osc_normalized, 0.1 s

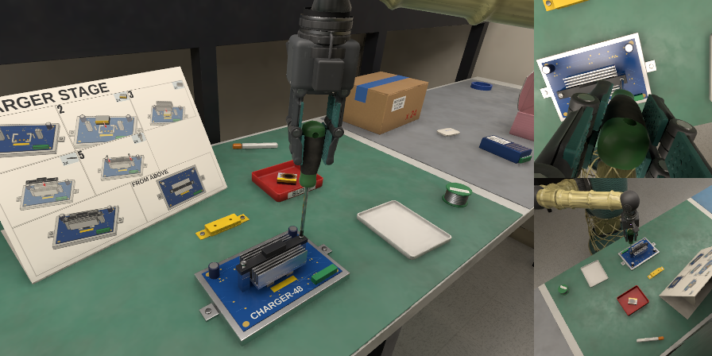R 725 -72 234, 1 1 -100, -30 -95 -1, 31. Base. Camera 341 163 440, 79 -34 -51, -38 -92 3

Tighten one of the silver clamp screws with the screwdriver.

[-0.002, -0.005, 0.000, 0.007, 0.001, -0.323, 0.60, 0.000, 0.000, 0.000]
